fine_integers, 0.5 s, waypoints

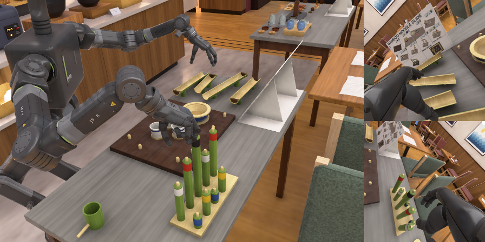R 516 -455 288, -1 1 -100, 97 23 0, 37, tips 15 21 124, 24 73 125, 6 73 125, -10 40 66, -21 39 60. L 610 353 175, 0 0 -100, -93 36 0, 96, tips 15 12 123, 21 -106 124, 4 -106 125, -13 -107 122, -28 -104 102. Base. Camera 566 -1156 801, -5 84 -54, 100 1 -6
51579,-45545,28805,-19503,-24527,-9,3716,1512,2060,12418,2392,7258,12540,635,7293,12539,-974,4016,6597,-2123,3892,6000,60972,35251,17483,17834,-25854,6,9600,1503,1199,12309,2110,-10566,12424,399,-10620,12530,-1254,-10690,12154,-2814,-10437,10222,0,0,0

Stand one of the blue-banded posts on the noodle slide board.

55936,-52052,17753,-19636,-24443,46,3711,1538,2052,12439,2396,7264,12538,631,7249,12553,-978,4008,6544,-2089,3896,6037,60972,35279,17466,17868,-25872,-6,9600,1502,1197,12309,2111,-10565,12424,399,-10619,12530,-1256,-10691,12154,-2815,-10436,10223,16,-10,3
